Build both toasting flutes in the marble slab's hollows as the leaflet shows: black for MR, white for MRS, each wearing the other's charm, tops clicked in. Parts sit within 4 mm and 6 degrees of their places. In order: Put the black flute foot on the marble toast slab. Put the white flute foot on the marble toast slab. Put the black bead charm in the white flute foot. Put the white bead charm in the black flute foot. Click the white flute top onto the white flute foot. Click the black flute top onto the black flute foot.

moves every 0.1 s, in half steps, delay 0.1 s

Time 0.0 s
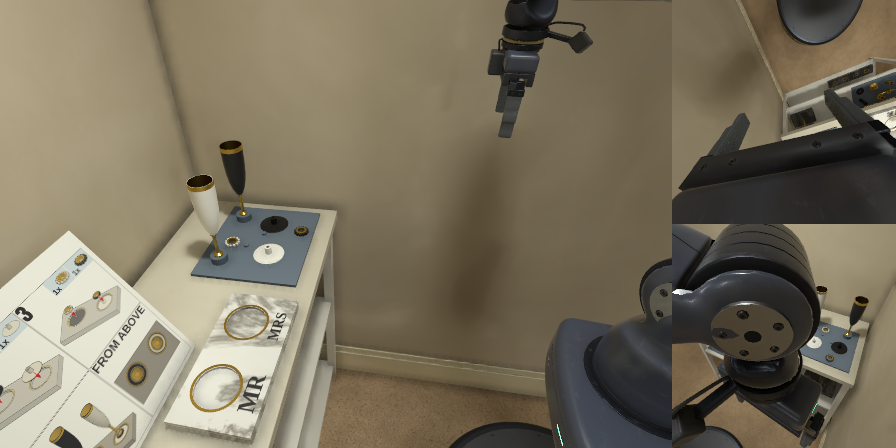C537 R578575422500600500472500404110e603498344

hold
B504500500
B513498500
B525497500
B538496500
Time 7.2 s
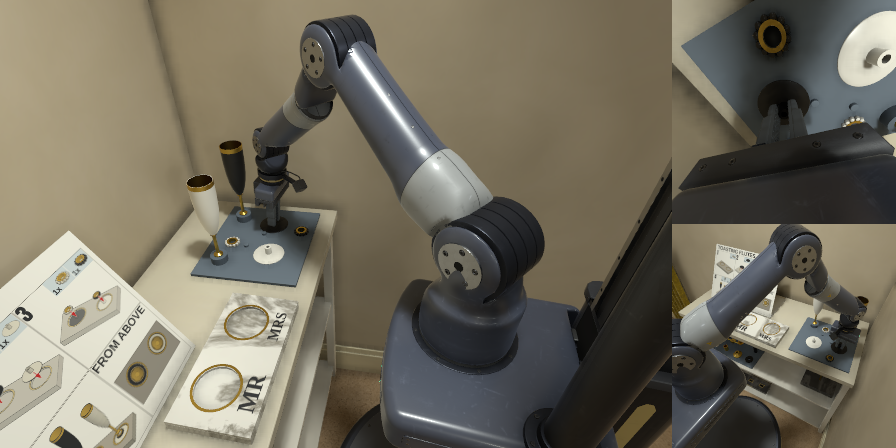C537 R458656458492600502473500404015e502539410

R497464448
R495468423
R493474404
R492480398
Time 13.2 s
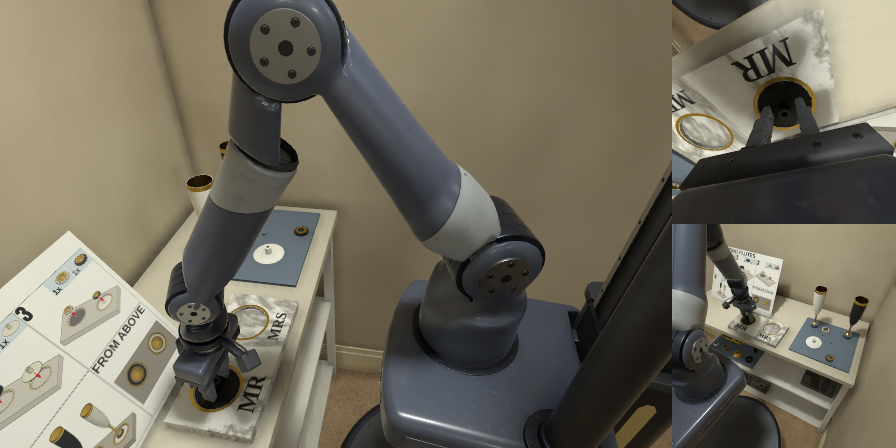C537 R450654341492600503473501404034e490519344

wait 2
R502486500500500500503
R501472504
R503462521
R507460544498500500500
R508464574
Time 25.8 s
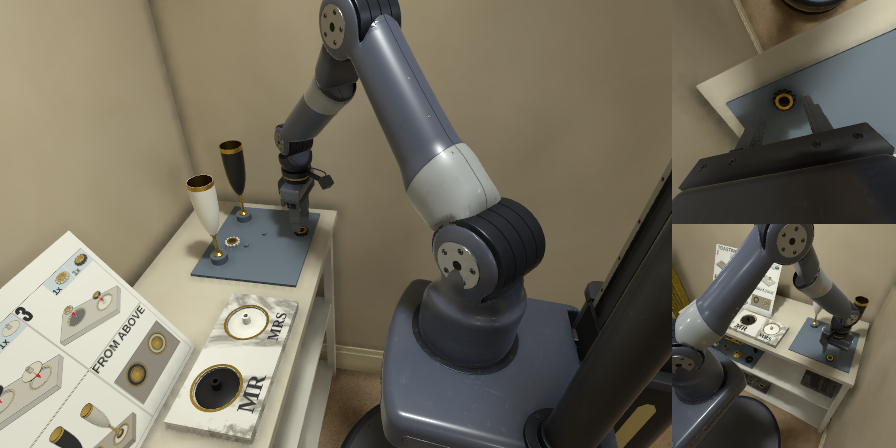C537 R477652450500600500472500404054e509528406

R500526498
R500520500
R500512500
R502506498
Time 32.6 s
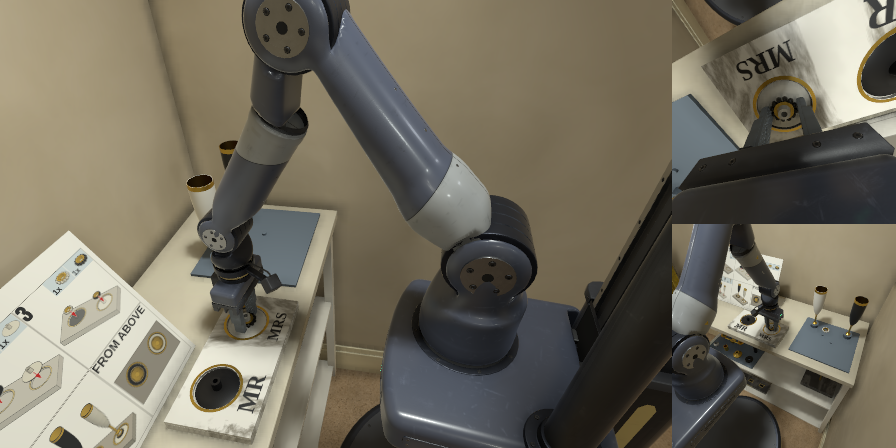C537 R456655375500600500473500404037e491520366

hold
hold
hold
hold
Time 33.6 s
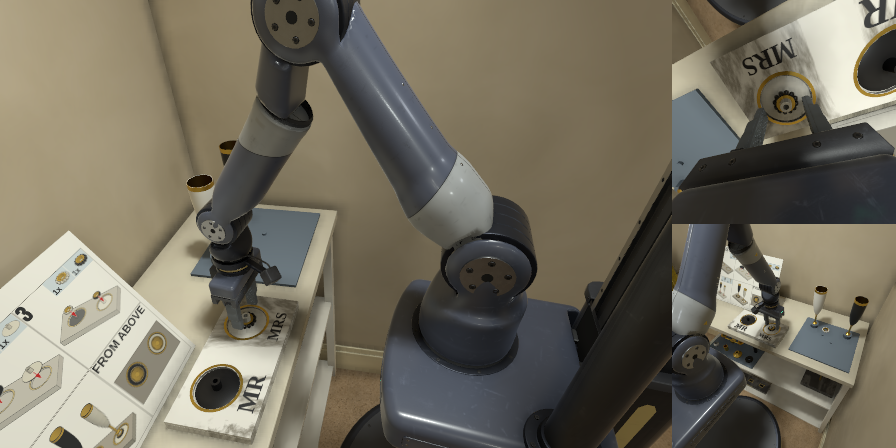C537 R456650377498600500474500403052e495517366

R481478594505478522500
R480488598505476526500
R481492594503474525500
R481496588503474525500
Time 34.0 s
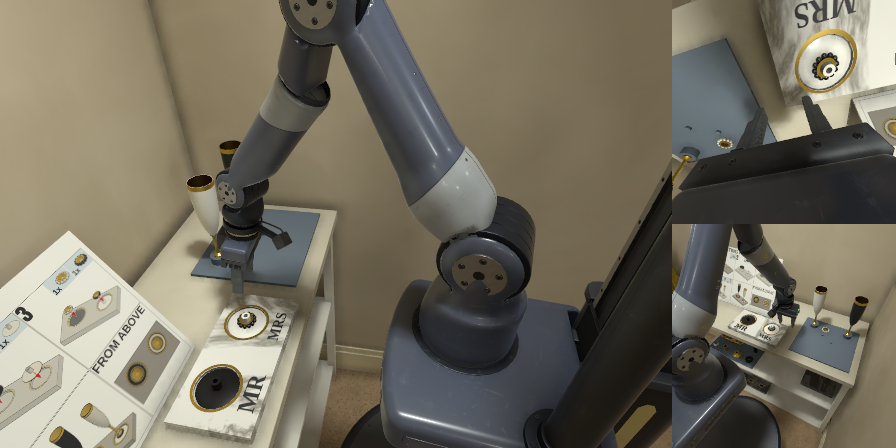C537 R452645396483598501489500401052e501515375

R481498588502474527500
R481498584500474527500
R481500584498474526500
R478502589498472526500
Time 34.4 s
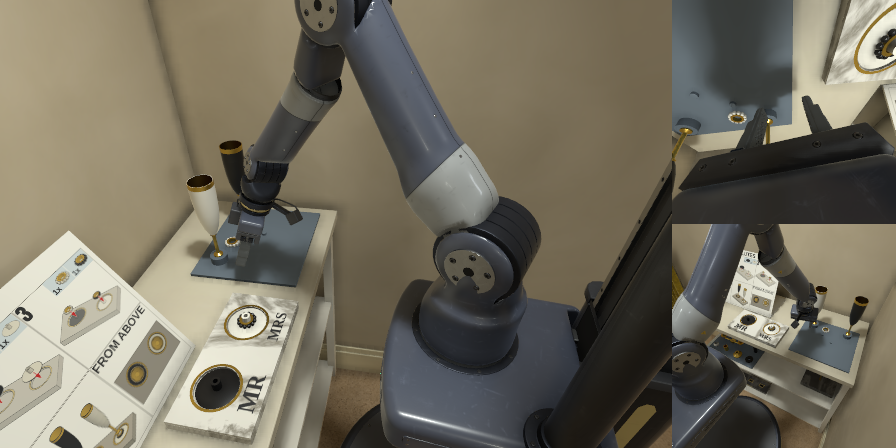C537 R447645415464593497508499400052e504519388

R476506591497474524500
R473514586495478521500
R472520572496482518500
R476522544497488512500
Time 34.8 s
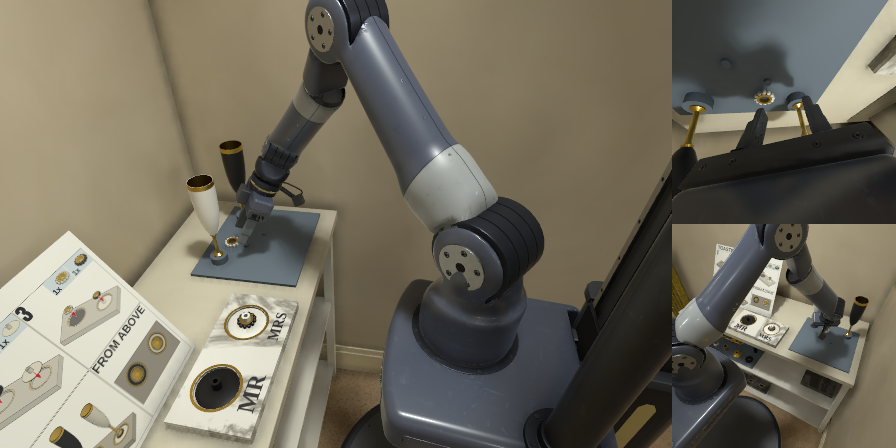C537 R442647435450585485527499404052e504530404

R482520516500494508500
R491510504501498504500
R498502500
hold
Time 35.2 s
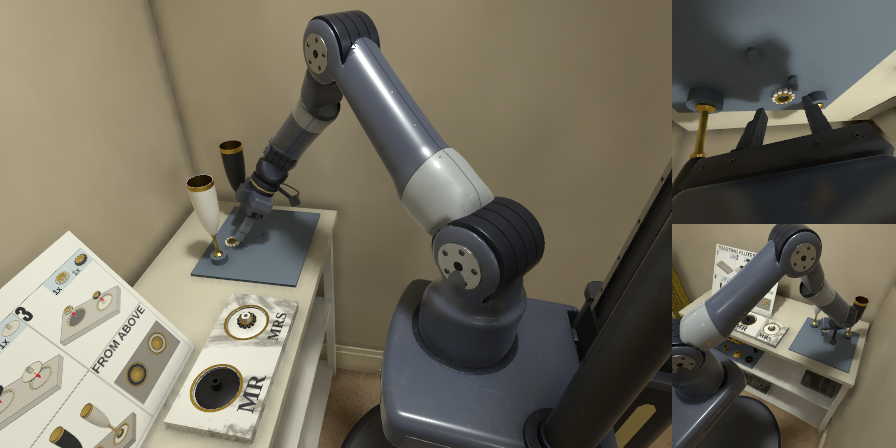C537 R438651441446582481533500406052e503538410

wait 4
R500498498
hold
hold
R502498498
hold
R497504497
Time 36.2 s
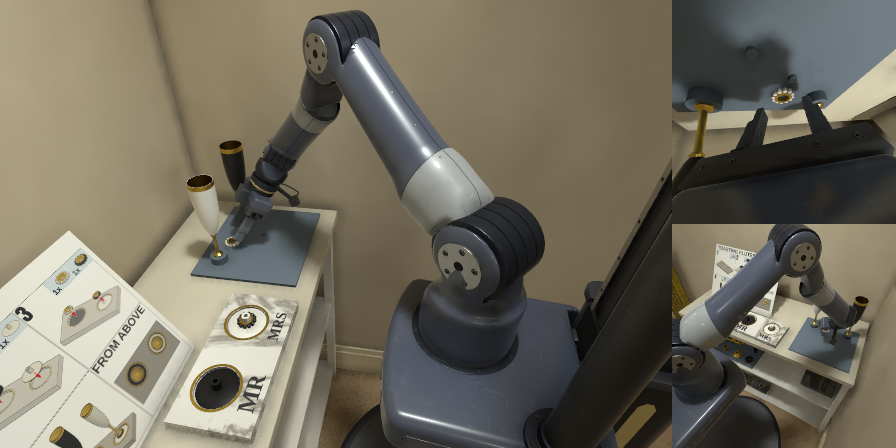C537 R438651441446582481533500406052e503537410

R489516495
R485524493
R485524493
R487518493
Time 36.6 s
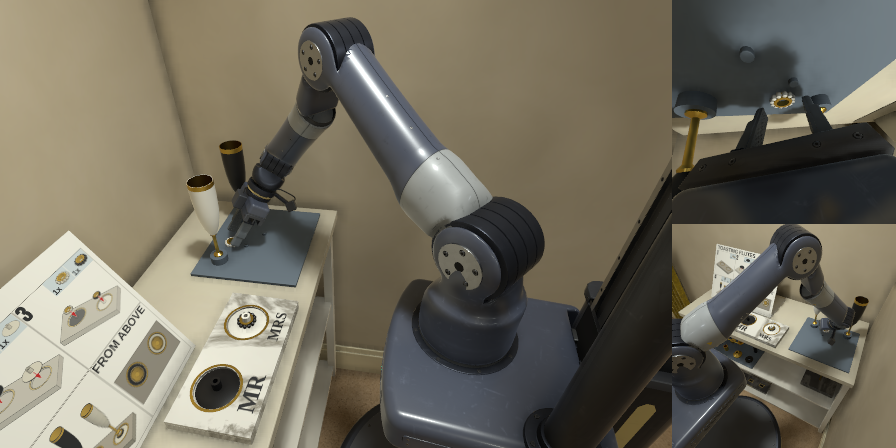C537 R435655440446582481533500406052e501540410

R491514496
R495508497
hold
hold
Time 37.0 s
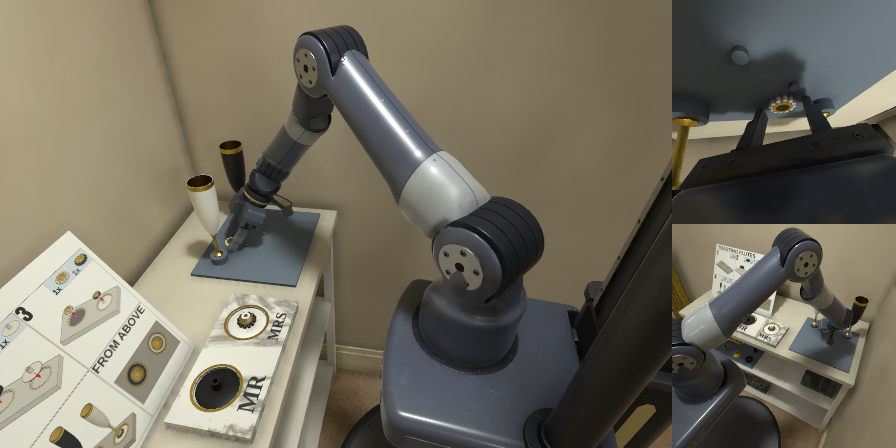C537 R433657439446582481533500406052e499543411

R500500500500500500503
R500500500500500500503
hold
R502500498
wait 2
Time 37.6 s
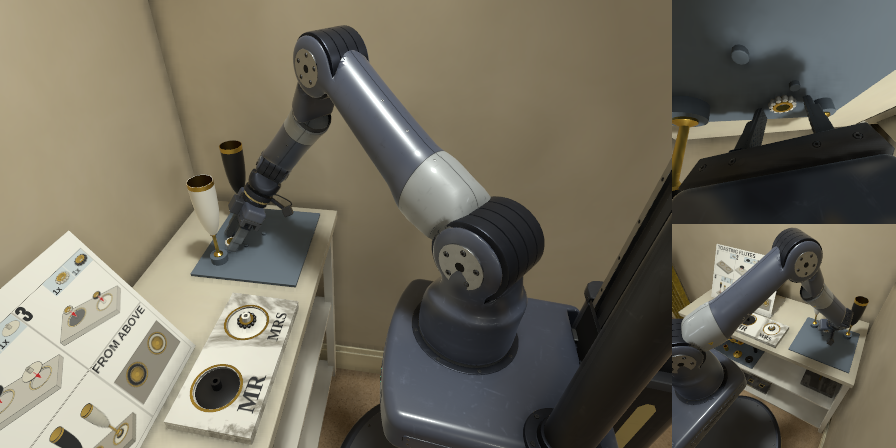C537 R433657439446582481533500406055e499543411

R500500498500500500460
R500500498500500500460
R500500500502500500460
R502500500502500500461
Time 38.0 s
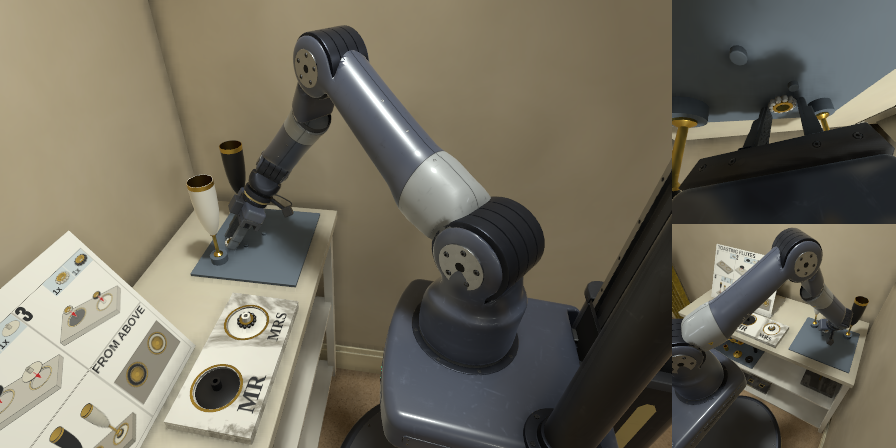C537 R433657439446582481533500406038e499543411

hold
R500500500500500500500
hold
hold
R506486501
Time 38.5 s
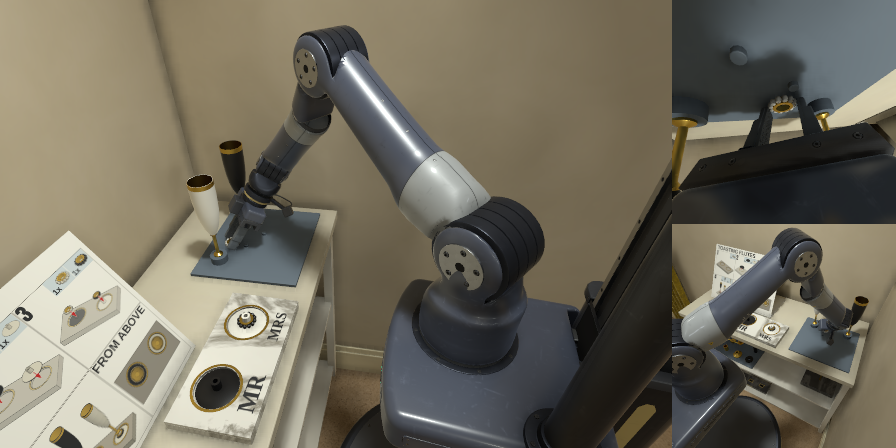C537 R433657439446582481533500406038e499543411

R510470500500504500500
R518442492500508500500
R527420479500514500500
R532408468500520500500
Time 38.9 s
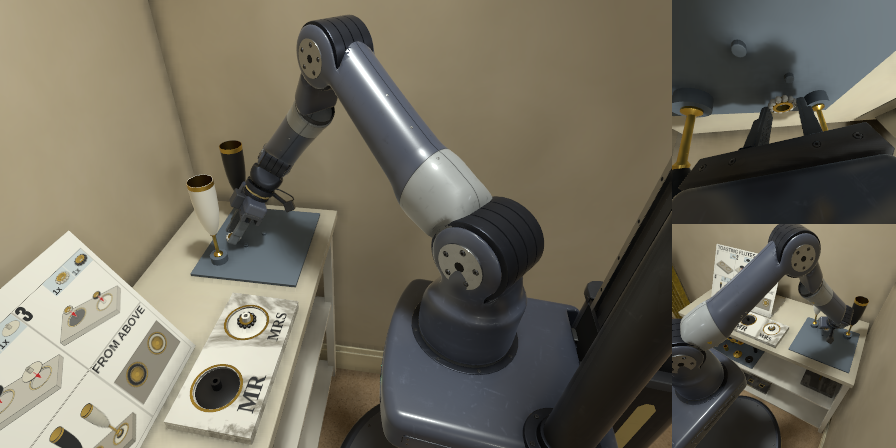C537 R435651438445582483530500405038e501537408

R532406456500524500500
R532408450500526500500
R533412446500528500500
R531416435498530500500
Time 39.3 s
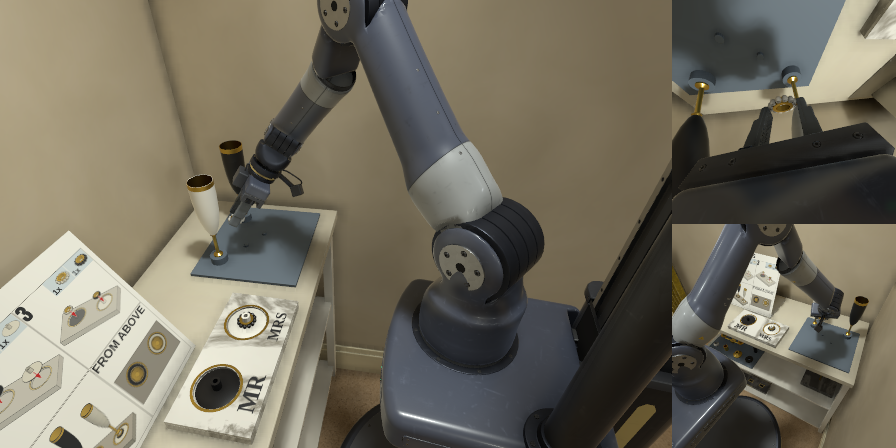C537 R442631430443582493513500401038e511518394

R530424429498532500500
R528432422500534500500
R524442417500534500500
R517460424498528500500
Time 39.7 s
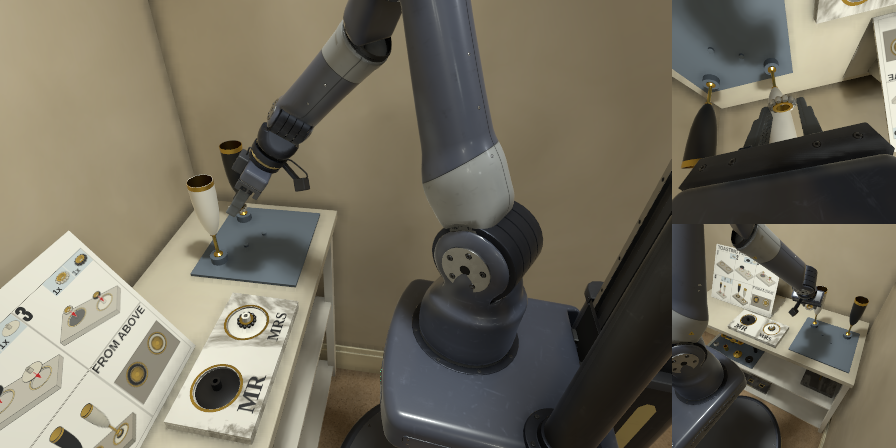C537 R448614415443582507488501401038e524503373

R512478435498524500500
R511486443498522500500
R508490446498520500500
R505496448498520500500
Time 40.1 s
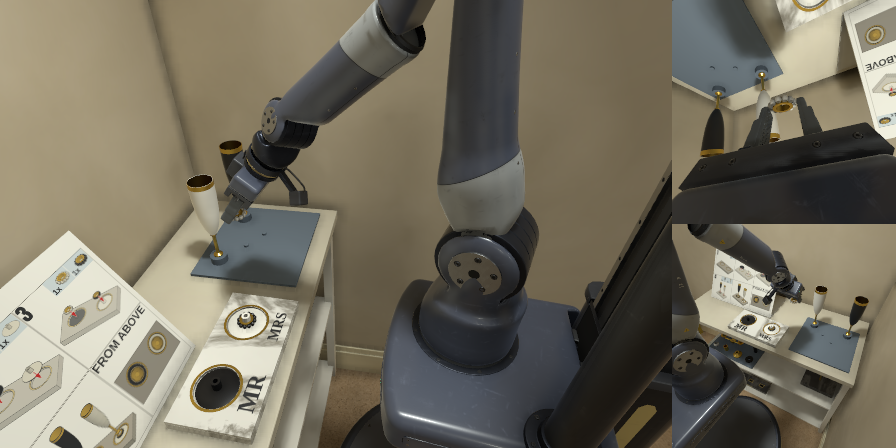C537 R451608400446582518469501405038e533498360

R505502452500518500500
R504504454500518500500
R502504453498518500500
R503510451498518500500
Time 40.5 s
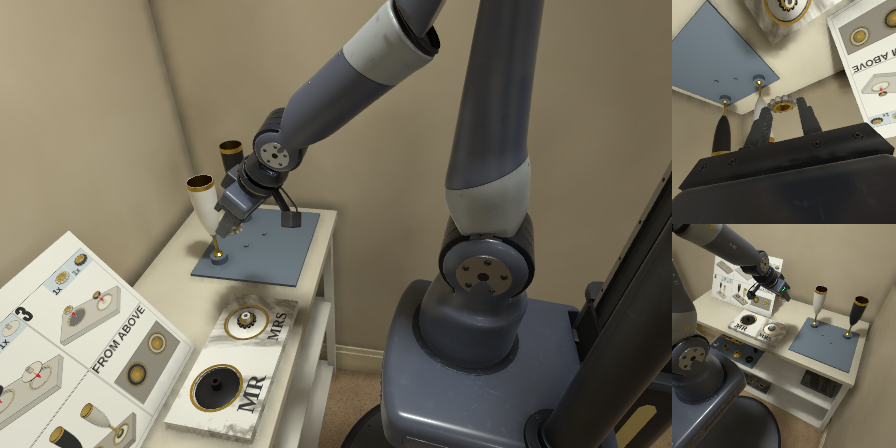C537 R452608389449582525456501410038e536497355

R501516447500520502500
R500520447500520502500
R501526441498522500500
R498540424498528500500
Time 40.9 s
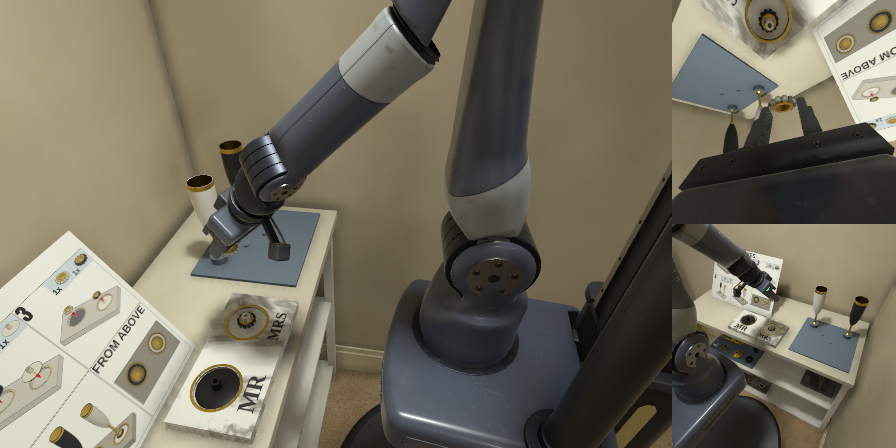C537 R453611378452582532445500417038e534498352

R497552413500532502500
R495564413500532502500
R494570417498532502500
R495576423498530500500
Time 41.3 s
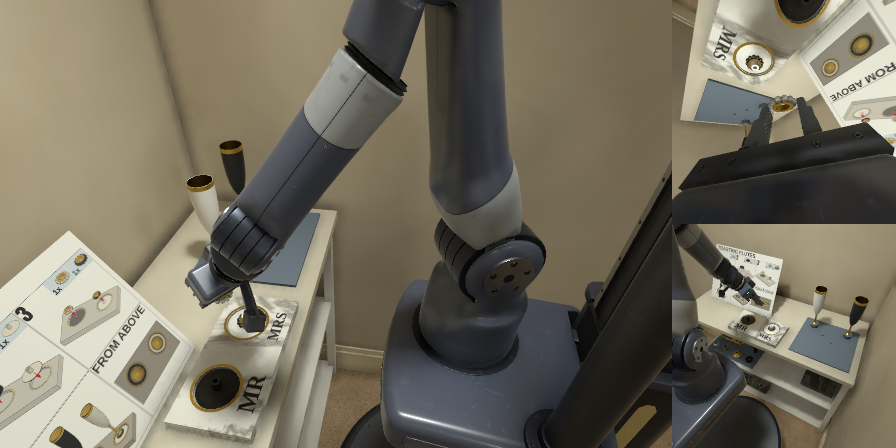C537 R452620362459582541429501429038e518502344

R497580430498526500500
R497578440498520500500
R498568454498514500500
R498550473498510502500
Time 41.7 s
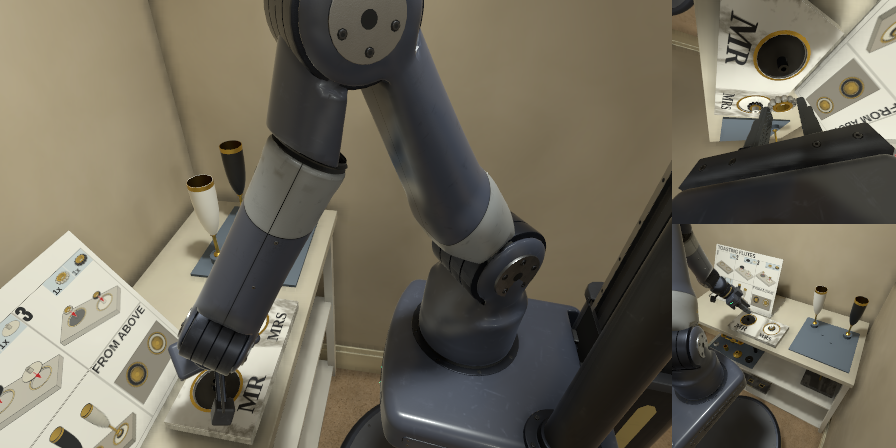C537 R450639344470582549415501447038e500514329

R501530488
R502514498
R502502500500500500500
hold
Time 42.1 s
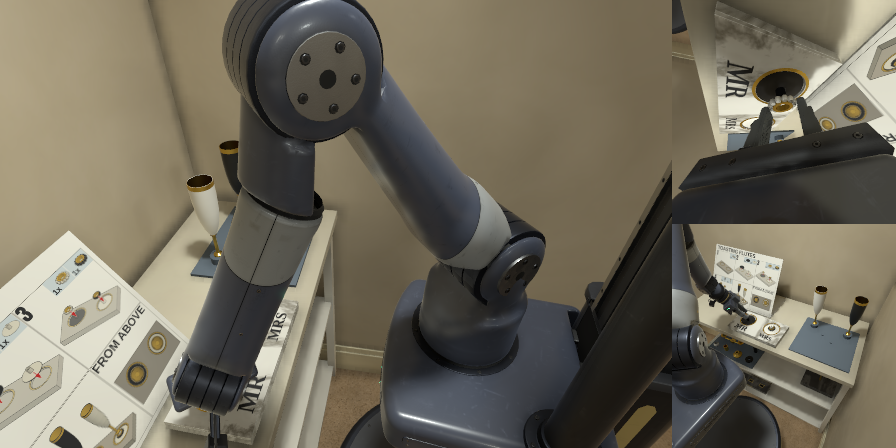C537 R450647340472582550413500451038e495520324

hold
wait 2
R501498504
hold
hold
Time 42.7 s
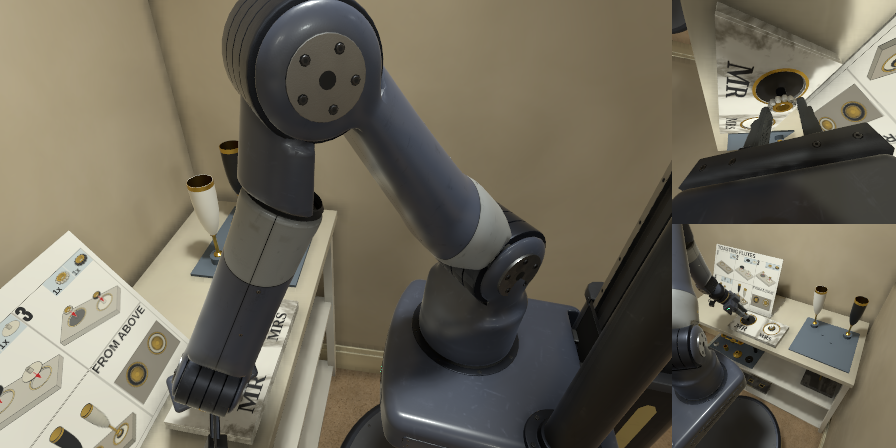C537 R450647341472582550413500451038e495520324

hold
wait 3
R495508511
R492516519
R492514519
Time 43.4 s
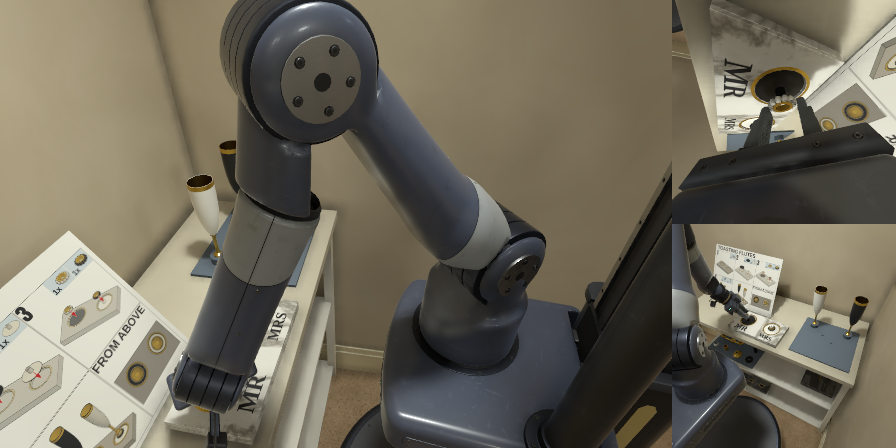C537 R449648342472582550413500451038e494520325

R495508511
R501506504
R502506500
R502504500
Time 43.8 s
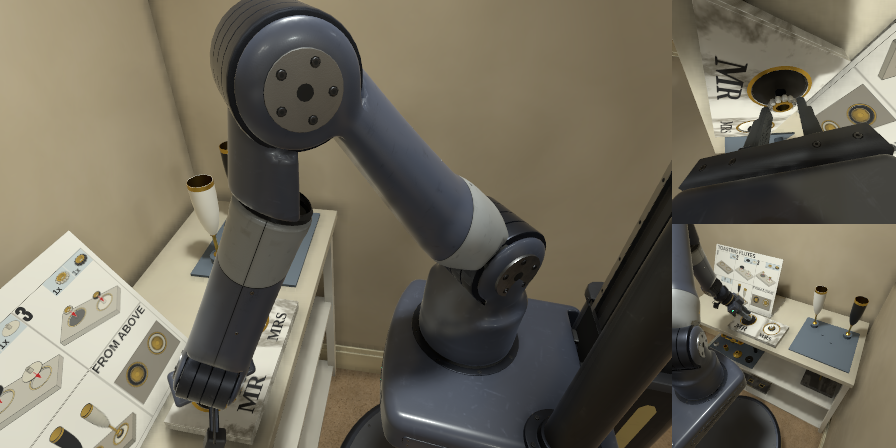C537 R448650344472582550413500451038e491522325

hold
hold
R502506500
R502514500
R502516502
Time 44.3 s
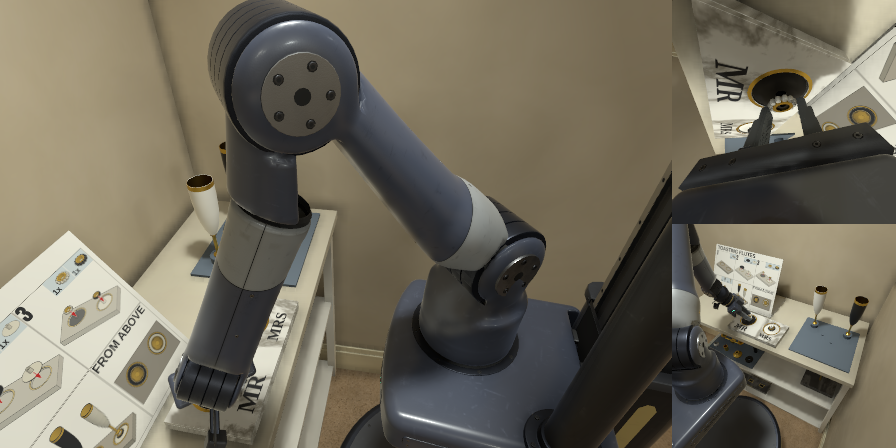C537 R448651344472582550413500451038e491523325

R502510502
R502506502
hold
hold
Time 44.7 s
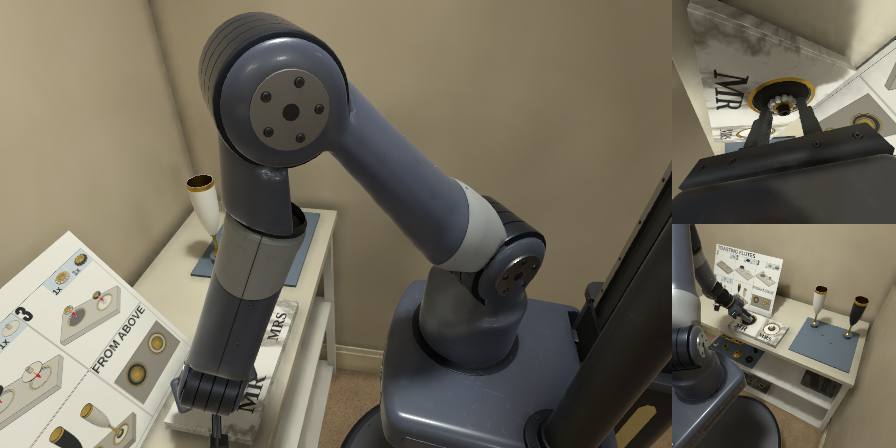C537 R448654344472582550413500451038e489525324

R502500500500500500514
hold
hold
hold
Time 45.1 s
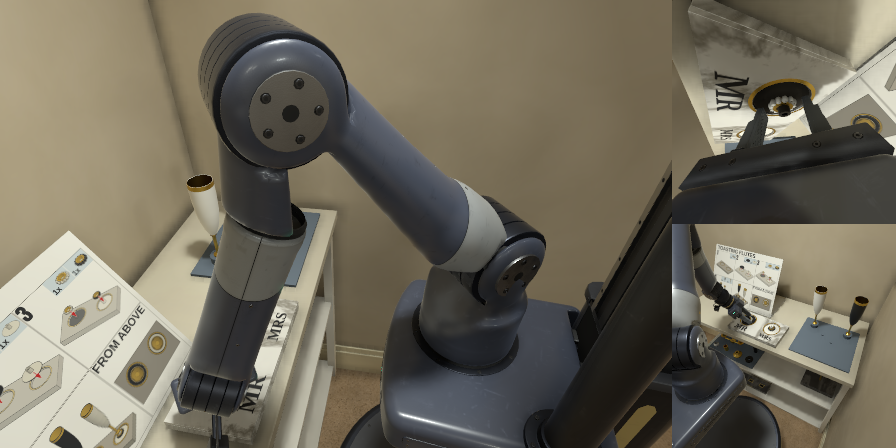C537 R449654344472582550413500451052e489525324

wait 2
R502486502500500500522
R503470507498500500500
R507452526497498497500
R510438549493496496500
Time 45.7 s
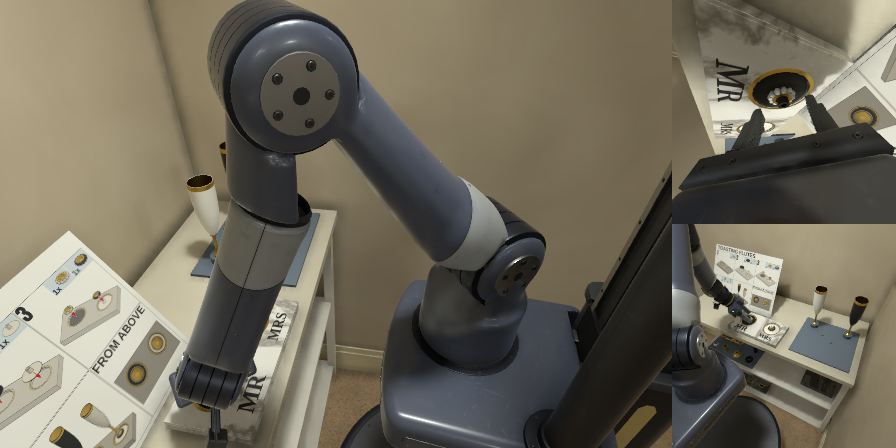C537 R449650345472582549413500451066e491523325

R509434570489496493500
R507434581488494491500
R503436589486492491500
R502438591484492490500
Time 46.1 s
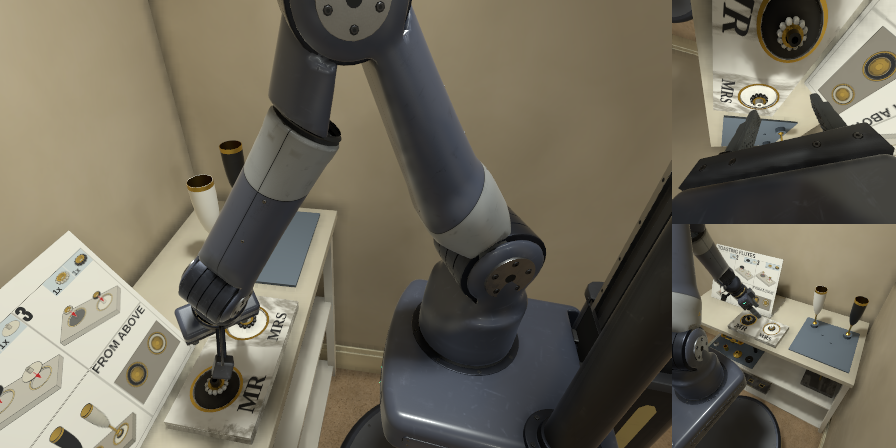C537 R450637358474587542415500448074e502511340

R496440591484492488500
R493442589484490488500
R489444588482490488500
R484442589483490486500
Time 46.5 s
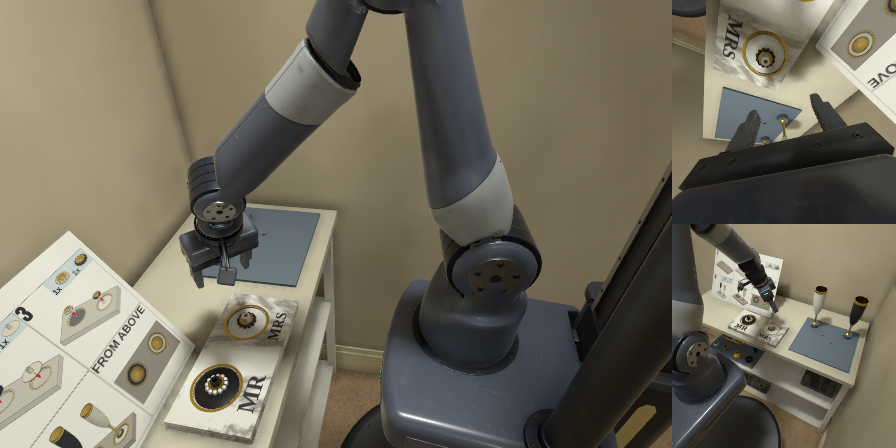C537 R449623379480594528418500442074e514504354

R479444587485488486500
R475446587485488486500
R472448588485490486500
R469450585487492487500
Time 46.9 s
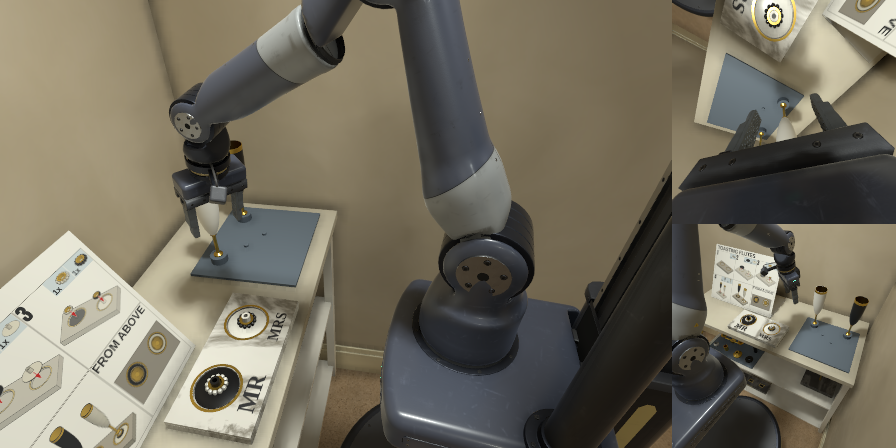C537 R444611399488598514423500436074e516504363

R461450585487492487500
R457456583488492489500
R457466574492494492500
R459478565493496492500
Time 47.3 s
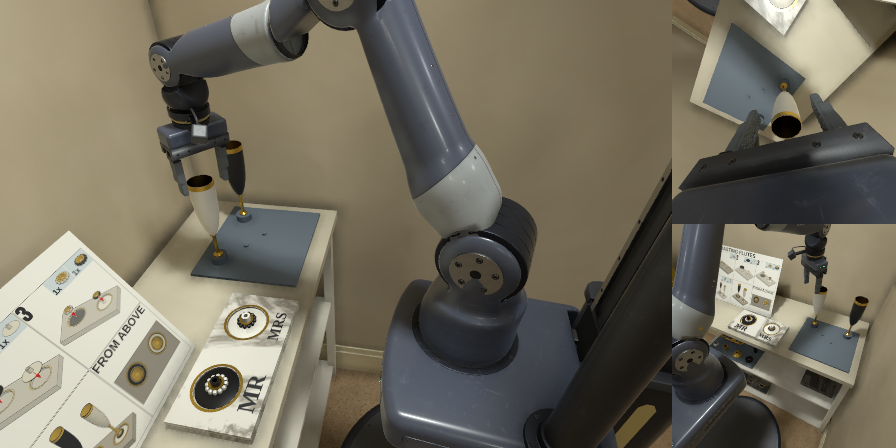C537 R435600417497600503427500432074e507511374

R471498541497496495500
R483510521498498498500
R494508507
hold
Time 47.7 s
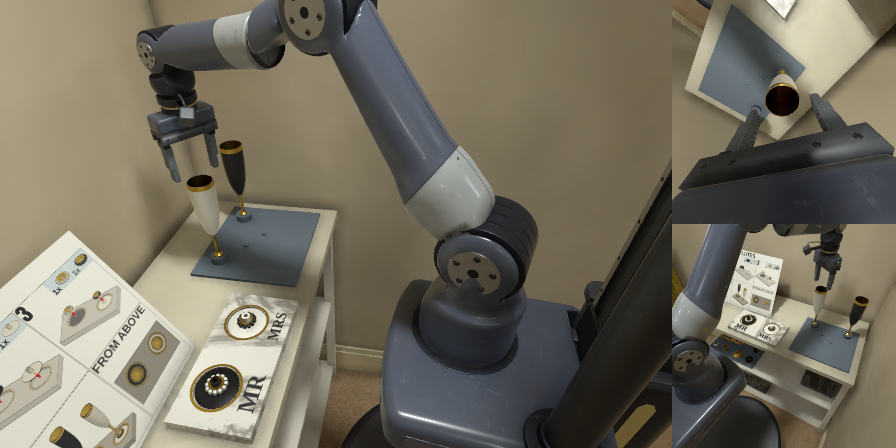C537 R429600425500600500428500430074e499519382

hold
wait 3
R502498498
R503498497
hold
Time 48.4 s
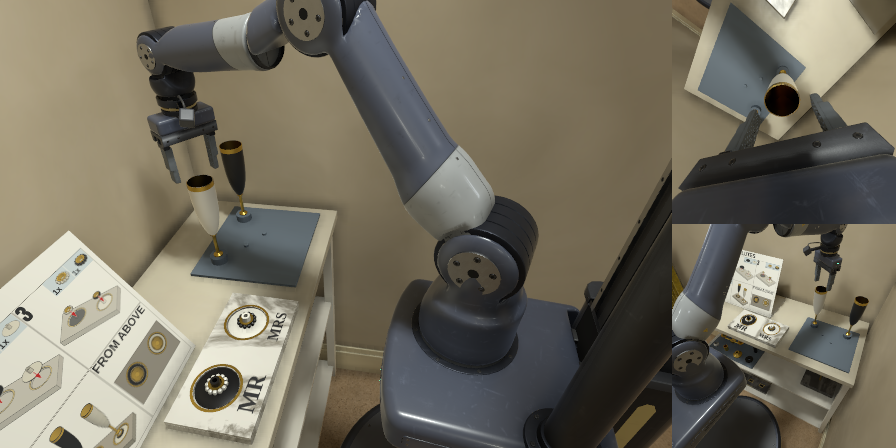C537 R429600425500600500428500430074e498520382

hold
hold
R504516501
R506536499
R506550499
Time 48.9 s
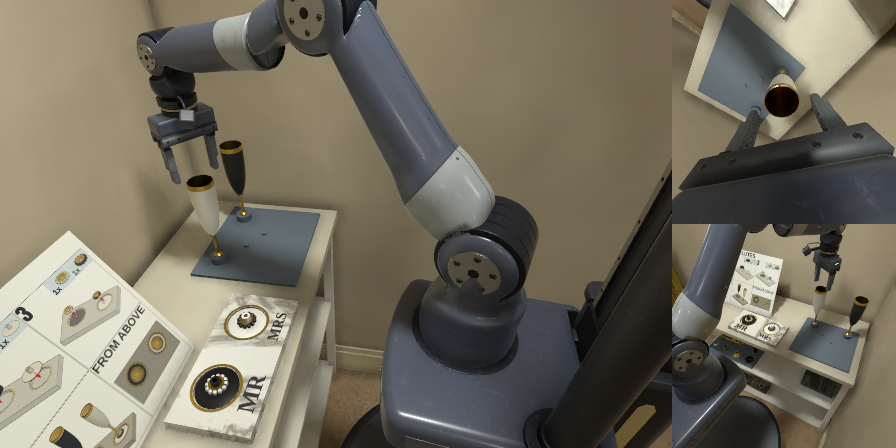C537 R429602425500600500428500430074e498520382

R504552499
R504544499
R502530498500500500460
R502516500500500500460
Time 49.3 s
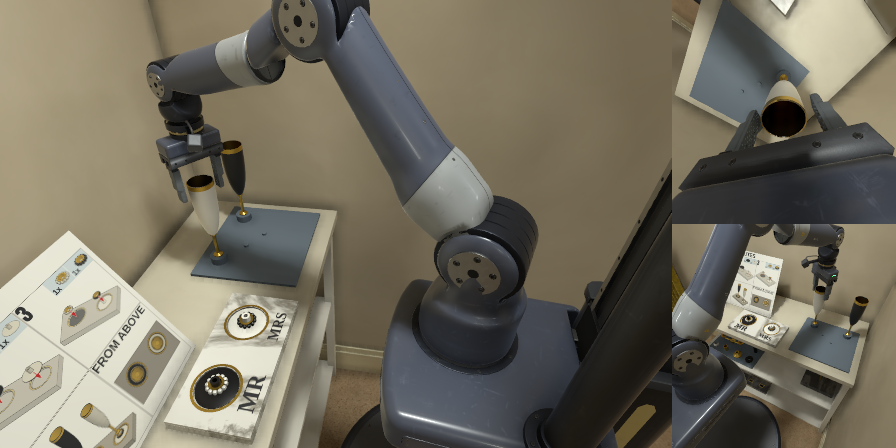C537 R430612425500600500428500430074e497522383

R502508500500500500460
hold
R502498498500500500460
R502498498500500500460
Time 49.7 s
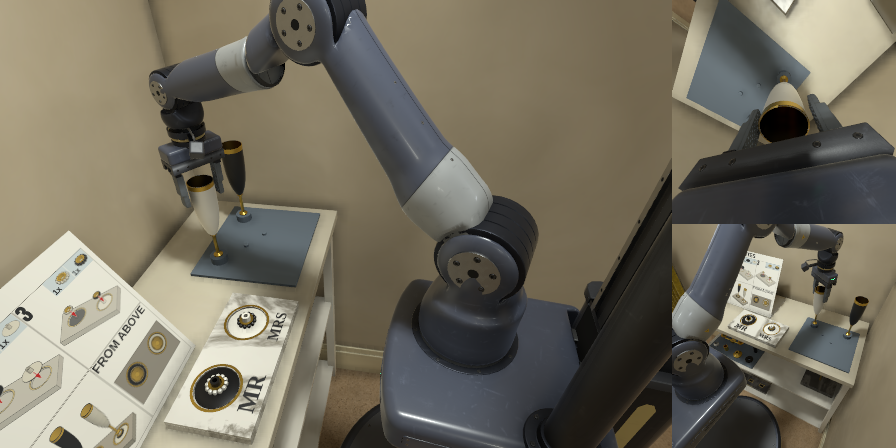C537 R430615425500600500428500430062e496523384

R502498500500500500460
R502498500500500502490
R502498500500500502490
R502498498500500500490
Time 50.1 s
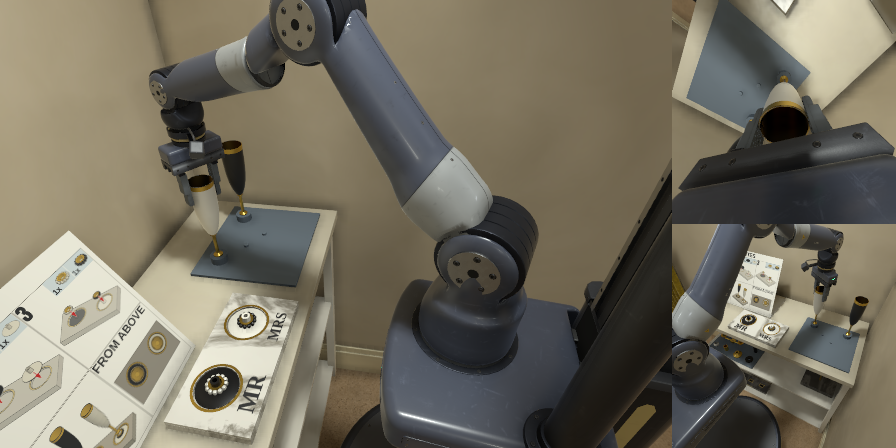C537 R430615425500600500428500430052e496522384

hold
hold
R502486500
R502472498
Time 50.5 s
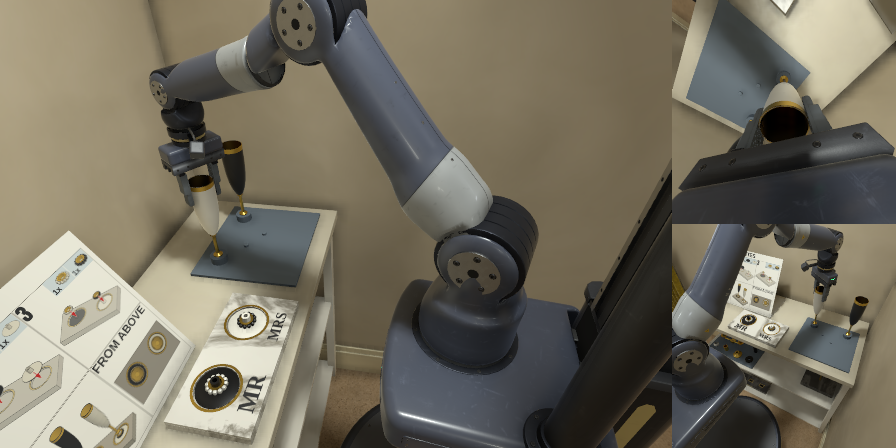C537 R430615425500600500428500430052e496522384

R506456493
R510448484
R523448460
R537456433
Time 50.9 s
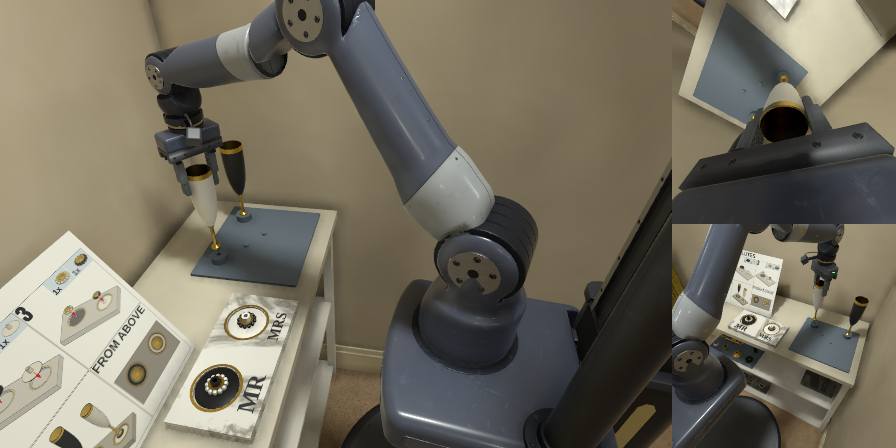C537 R431607423500600500428500430052e499519382

R545464416
R549474410
R551480407
R551484407
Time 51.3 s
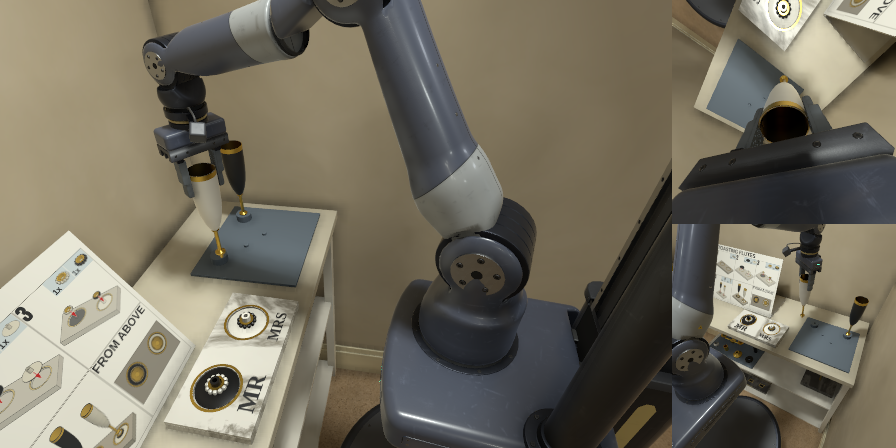C537 R440599406500600500428500430052e510508371

R549490406
R549496408
R545508416
R538518431
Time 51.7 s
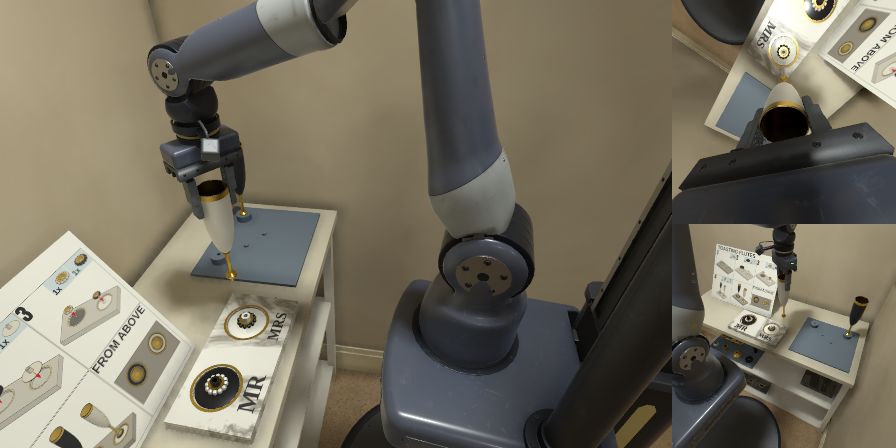C537 R450597386500600500428500430052e522501360

R524522458
R512522482
R503514495
hold
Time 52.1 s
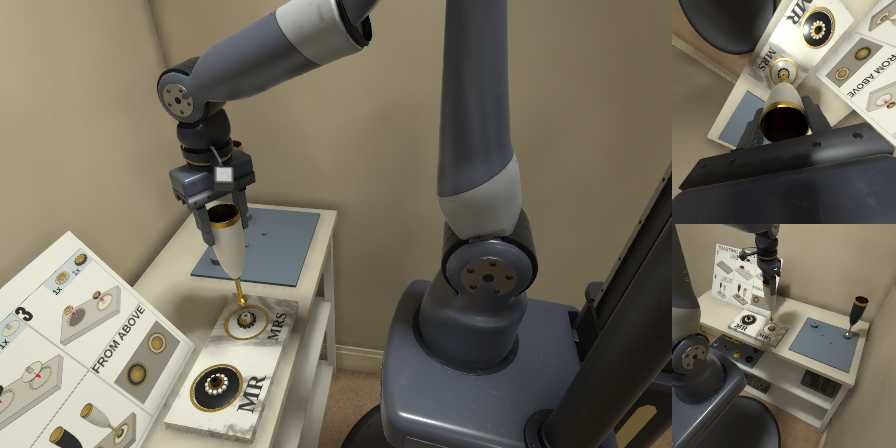C537 R456602375500600500428500430052e526500357

R502500500
hold
hold
hold
